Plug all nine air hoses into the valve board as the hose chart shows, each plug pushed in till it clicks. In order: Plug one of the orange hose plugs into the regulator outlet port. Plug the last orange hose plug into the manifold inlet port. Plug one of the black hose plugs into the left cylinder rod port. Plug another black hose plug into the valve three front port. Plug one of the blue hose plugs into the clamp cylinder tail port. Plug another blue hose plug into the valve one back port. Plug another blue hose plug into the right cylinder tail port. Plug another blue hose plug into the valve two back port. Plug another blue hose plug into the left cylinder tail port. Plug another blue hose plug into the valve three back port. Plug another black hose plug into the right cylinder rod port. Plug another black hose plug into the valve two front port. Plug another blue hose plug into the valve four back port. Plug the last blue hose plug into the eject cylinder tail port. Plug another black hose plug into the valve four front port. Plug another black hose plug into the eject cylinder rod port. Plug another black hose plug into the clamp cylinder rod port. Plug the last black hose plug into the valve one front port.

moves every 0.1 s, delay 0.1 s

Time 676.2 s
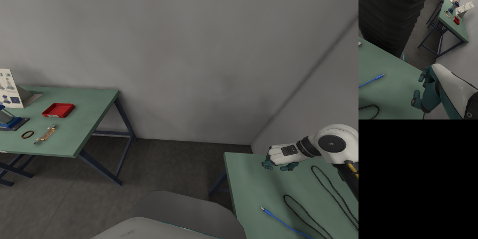C547 R598627292521598493403522511012t517528607i517567608m506544574r490540567l479539560e615593220 E512548

R496515471504468515500
R496516470506468517500
R496517471508470518500
R496519471509471518500
R496520470512471516500
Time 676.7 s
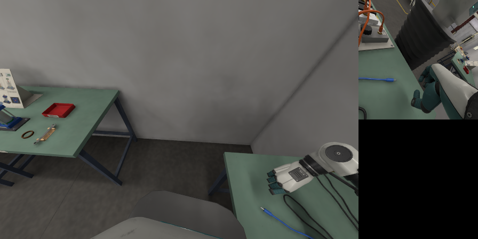C547 R595636277492599507411496455012t517528607i517567608m506544574r490540567l479539560e621580210 E512548

R497521472514473513500
R497526477514478508500
R497531483512484504500
R498529491509493501500
R499524498505500499500
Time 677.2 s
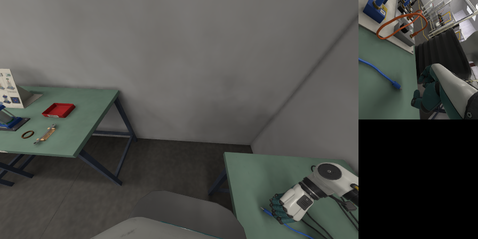C547 R593650264466592520440495420012t517528607i517567608m506544574r490540567l479539560e621575205 E512548

R499513501502502498500
hold
hold
hold
R499499500
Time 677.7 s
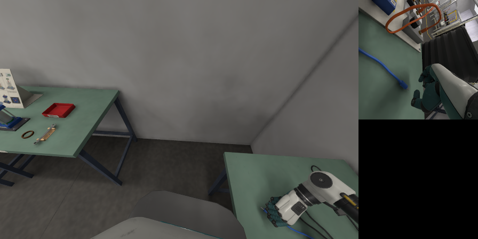C547 R593657264467591525440500420012t517528607i517567608m506544574r490540567l479539560e619580202 E512548

hold
E495500
E478500
E451500
E421501
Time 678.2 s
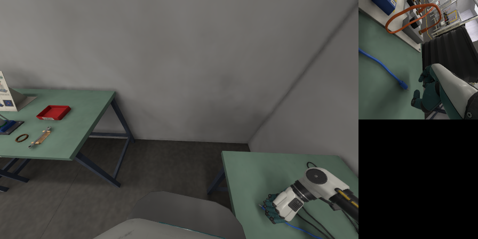C547 R590657268466591523444500417012t517528607i517567608m506544574r490540567l479539560e620580208 E509548

E392501
E368501
E350502
E339502
E336502
